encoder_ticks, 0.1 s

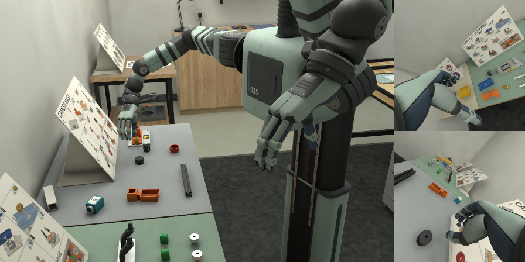R joints 91 98 63 88 34 -43 -132, 356 -459 112, 8 24 -97, 67 70 23, 32, tips 13 17 104, 17 61 105, 4 62 105, -11 62 102. L joints 154 -10 -77 113 -72 -22 -13, 397 396 442, 0 0 -100, -100 0 0, 81, tips 13 10 103, 18 -89 104, 3 -89 105, -11 -90 102. Torso joints 822. Base. Camera 750 774 710, -43 -80 -42, -87 49 -3
3082,3159,2765,3054,2431,1557,550,32,13,17,104,17,61,105,4,62,105,-11,62,102,3802,1929,1167,3338,1224,1803,1897,81,13,10,103,18,-89,104,3,-89,105,-11,-90,102,822,0,0,2048

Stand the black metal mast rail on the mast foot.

3067,3059,2776,3002,2517,1501,402,32,13,17,104,17,61,105,4,61,105,-11,63,102,3802,1929,1167,3339,1224,1802,1896,81,13,10,103,18,-89,104,3,-89,105,-11,-90,102,822,0,0,2048
